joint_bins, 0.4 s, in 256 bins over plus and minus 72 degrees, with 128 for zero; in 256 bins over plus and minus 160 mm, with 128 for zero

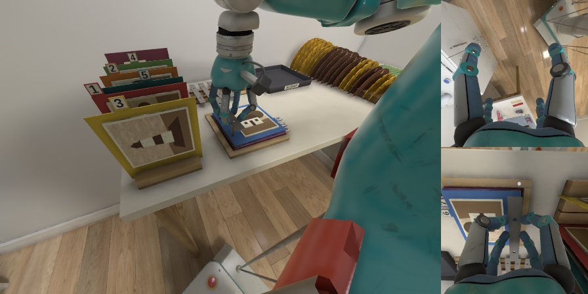R joints 32 60 -44 130 64 -97 41, 323 -282 49, 1 -2 -100, 91 41 0, 28, tips 0 -21 123, 22 0 122, 0 21 123, -21 0 123. L joints 81 105 -58 109 -67 103 -62, 344 467 347, 0 1 -100, 0 -100 -1, 126, tips 0 73 123, 73 0 123, 0 -73 123, -73 0 123. Torso joints 474. Base. Head -45 46. Camera 133 -57 246, 49 -49 -72, -71 -71 0

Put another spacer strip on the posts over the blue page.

127 127 127 127 126 129 128 27 128 128 128 128 128 128 128 128 128 128 128 128 128 128 128 128 128 128 128 255 128 128 128 128 128 128 128 128 128 128 128 128 128 128 128 128 128 128
